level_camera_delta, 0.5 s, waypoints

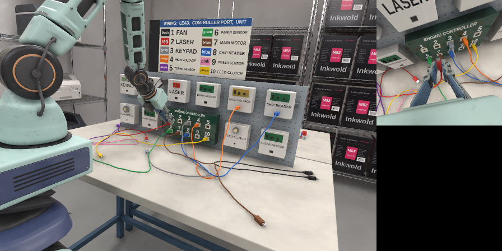R -70 239 1026, 38 68 62, 86 -1 -52, 15. Base. Camera 369, 2 24 97, 100 -7 0

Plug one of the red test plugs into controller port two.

R513504523501499499485 B500500500
